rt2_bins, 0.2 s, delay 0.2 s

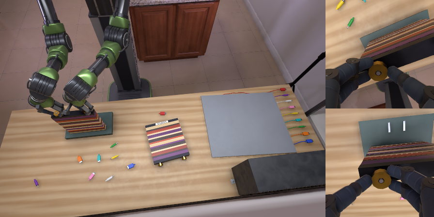R 639 -205 1131, 0 1 -100, -4 100 1, 21, tips 0 -19 143, 12 19 146, -12 19 146. L 633 -65 1131, 0 0 -100, -43 -90 0, 20, tips 0 19 144, 12 -18 146, -12 -19 146. Base. Camera 1074 296 1923, -47 3 -88, 7 100 0

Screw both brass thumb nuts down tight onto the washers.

0 129 128 128 128 127 202 213 128 128 128 128 128 128 128 128 128 129 128 128 128 128 202 212 128 128 128 128 128 128 128 128 128 128 128 128
